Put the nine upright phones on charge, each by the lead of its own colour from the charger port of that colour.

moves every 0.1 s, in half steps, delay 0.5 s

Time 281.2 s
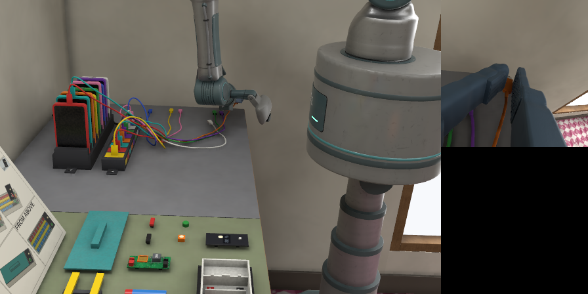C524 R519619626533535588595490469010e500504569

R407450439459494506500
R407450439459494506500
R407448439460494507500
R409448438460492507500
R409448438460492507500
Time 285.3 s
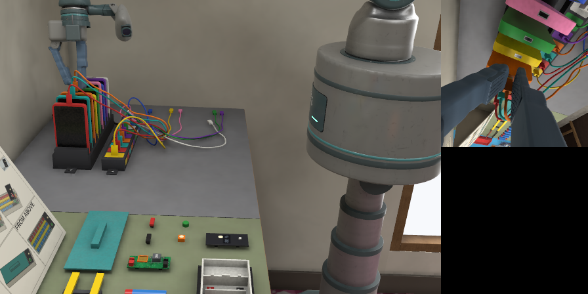C524 R420592539507595471599497514010e501489553

R503506497
R503502497
hold
hold
R503502497501500501510
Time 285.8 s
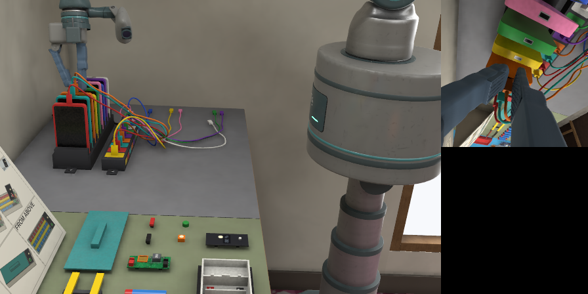C524 R420593539507595470599497514010e501490553

R503502497500500500507
hold
hold
R504492499
R504478502
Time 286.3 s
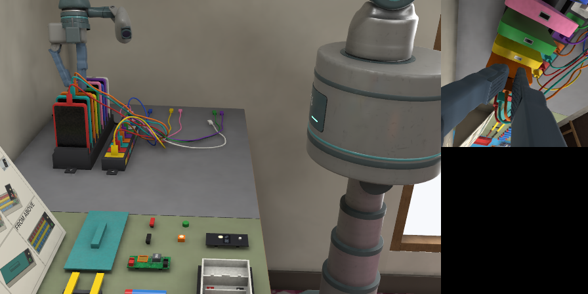C524 R420593539507595471599497514010e501490553

R504454502
R504432502
R518430513506500500500
R538446535511500500500
R560470559517500501500
